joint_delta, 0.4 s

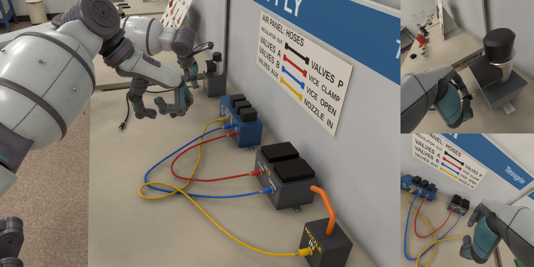R joints 152 70 -88 115 -103 93 -120, 681 -378 285, 0 0 -100, 95 -31 0, 14, tips 24 34 133, 26 82 135, 8 54 93. L joints 130 24 -99 60 70 -93 119, 985 210 33, 10 -19 -98, -17 -97 18, 0, tips 25 -43 133, 28 -70 135, 9 -55 79. Torso joints 305. Base. Camera 515 -1001 678, 31 77 -56, 92 -38 -1

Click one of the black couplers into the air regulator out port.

R500500500500500500500501t500500500i500500500m500500500 L499494499490496505500501t502486494i502515491m500500500
